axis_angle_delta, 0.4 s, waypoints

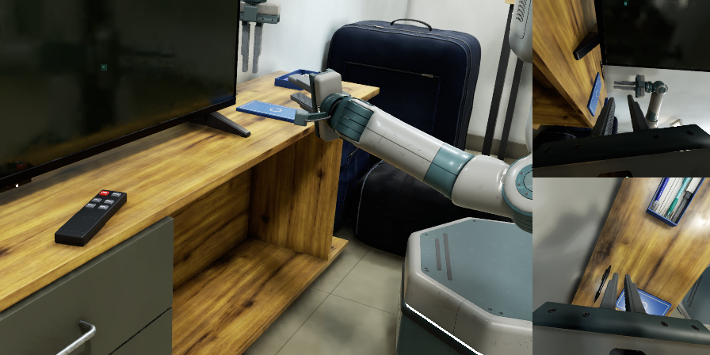R 732 -154 83, 0 0 -100, -100 -2 0, 15. L 567 134 114, 57 -82 0, 18 12 98, 30. Base. Camera 374 1520 453, 16 -92 -37, -98 -20 6

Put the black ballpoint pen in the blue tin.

right position: 0.0 0.0 0.0; rotation: 0.54 -0.76 -0.37 0.1
left position: 0.0 0.0 0.0
base: 1.3 0.3 4.3
